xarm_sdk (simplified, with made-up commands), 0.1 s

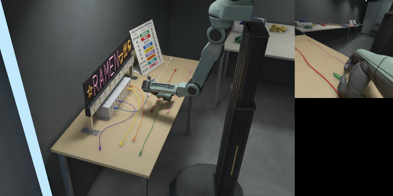R 362 -295 879, 0 -49 -87, -100 -8 4, 12, tips 22 34 128, 23 78 131, 8 53 89, -14 48 80. Base. Camera 323 1687 2305, 7 -81 -59, -100 -9 0
arm.set_servo_cartesian([362.1, -294.5, 879.2, 177.5, -29.1, -84.4])
arm.set_gripper_position(88)
arm.move_thumb(22.1, 34.4, 128.3)
arm.move_index(23.4, 78.4, 130.6)
arm.move_middle(8.3, 52.6, 89.4)
arm.move_ring(-13.7, 48.2, 79.8)
base.move(0.0, 0.0, 0.0)

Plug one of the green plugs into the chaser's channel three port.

arm.set_servo_cartesian([362.9, -303.6, 872.2, 177.6, -29.1, -84.4])
arm.set_gripper_position(89)
arm.move_thumb(22.1, 34.2, 128.3)
arm.move_middle(8.3, 52.7, 89.6)
arm.move_ring(-13.7, 48.1, 79.2)
